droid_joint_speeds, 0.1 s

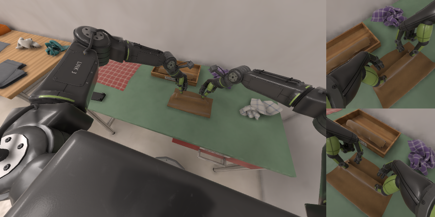R joints 86 27 -105 75 94 -44 42, 563 -54 916, -35 29 -89, 93 24 -28, 24, tips 15 27 124, 24 66 125, 6 66 126, -10 40 66, -21 39 60. L joints 94 26 -119 78 102 -36 44, 554 64 916, -34 -30 -89, -93 22 29, 24, tips 15 -27 125, 23 -66 126, 6 -66 125, -10 -40 66, -21 -39 60. Torso joints 473. Base. Head 20 58. Camera 90 24 1427, 50 18 -85, 34 -94 0

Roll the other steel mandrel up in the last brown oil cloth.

[-0.13, -0.24, 0.21, -0.62, 0.50, -0.51, -0.49, 0.74, 0.000, 0.000, 0.000, 0.000, 0.000, 0.000, 0.000, 0.000, 0.000, 0.000, 0.000, 0.000, 0.000, 0.000, 0.000, -0.20, -0.16, 0.30, -0.57, 0.53, -0.60, -0.54, 0.75, 0.000, 0.000, 0.000, 0.000, 0.000, 0.000, 0.000, 0.000, 0.000, 0.000, 0.000, 0.000, 0.000, 0.000, 0.000, 0.000, 0.000, 0.000, 0.00, 0.00, 0.00]
